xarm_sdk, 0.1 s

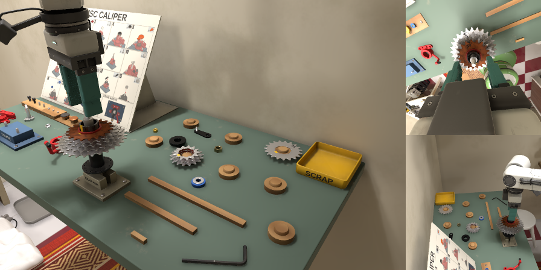R 580 206 175, 1 0 -100, -5 -100 0, 54. Base. Camera 363 -317 395, 60 63 -48, 71 -70 -2
arm.set_servo_cartesian([580.4, 205.8, 175.2, -179.9, -0.4, -2.6])
arm.set_gripper_position(492)
base.move(0.0, 0.0, 0.0)

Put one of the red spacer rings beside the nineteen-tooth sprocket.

arm.set_servo_cartesian([580.6, 205.9, 144.2, -179.9, -0.3, -2.6])
